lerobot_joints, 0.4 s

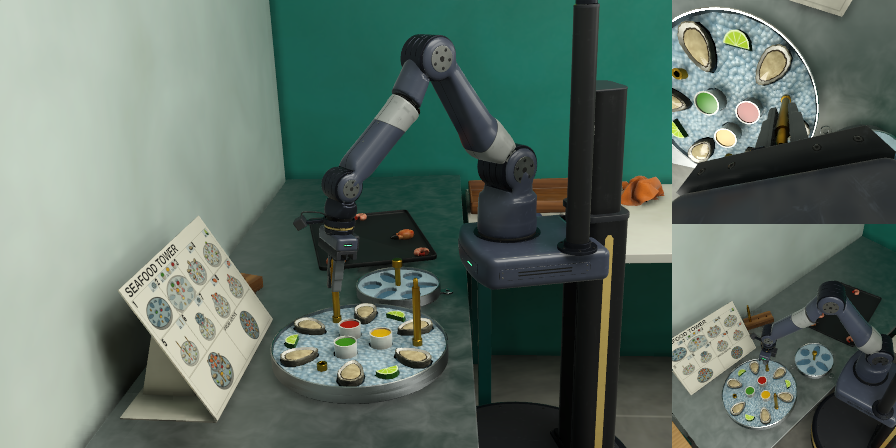R joints -26 44 87 -2 41 9, 513 217 120, 15 5 -99, 30 -95 0, 15. Torso joints 543. Base. Camera 588 1719 761, -6 -95 -32, -99 8 -7
{"j1.pos": -25.9, "j2.pos": 43.7, "j3.pos": 86.6, "j4.pos": -1.6, "j5.pos": 40.8, "j6.pos": 9.5, "grip.pos": 14, "t1.pos": 542.8, "forward.pos": 0.0, "left.pos": 0.0, "turn_left.pos": 0.0}

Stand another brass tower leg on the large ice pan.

{"j1.pos": -26.0, "j2.pos": 44.2, "j3.pos": 86.3, "j4.pos": -1.8, "j5.pos": 41.1, "j6.pos": 9.7, "grip.pos": 29, "t1.pos": 542.7, "forward.pos": 0.1, "left.pos": -0.1, "turn_left.pos": 0.0}
